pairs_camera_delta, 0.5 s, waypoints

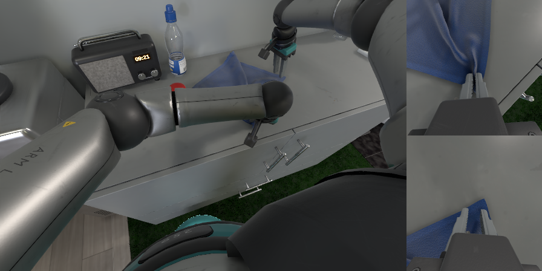R 301 -252 645, 31 37 88, 48 73 -48, 22. L 168 -52 531, 17 6 98, 94 30 -18, 4. Camera 1298, 0 -54 -84

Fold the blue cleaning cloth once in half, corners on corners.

R: position x=+0 y=-7 z=-11 rotation rx=+0.0 ry=+0.1 rz=+0.1 grip=+26 | L: position x=+0 y=+2 z=+1 rotation rx=-0.3 ry=-0.1 rz=-0.1 grip=-1
